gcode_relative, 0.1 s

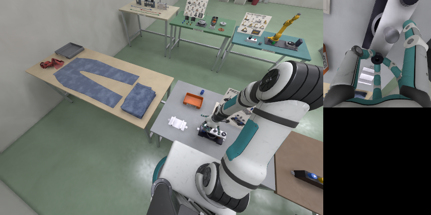R 443 12 968, 0 0 -100, -85 53 0, 27, tips 0 -21 145, 90 -29 145, 13 17 146, -12 18 146, -99 -32 140. Base. Camera 4 216 1790, 46 22 -86, 42 -91 0

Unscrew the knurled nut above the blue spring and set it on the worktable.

G91 G1 X-0.1 Y0.1 Z1.0 A0.0 B0.0 C6.3 S11.8
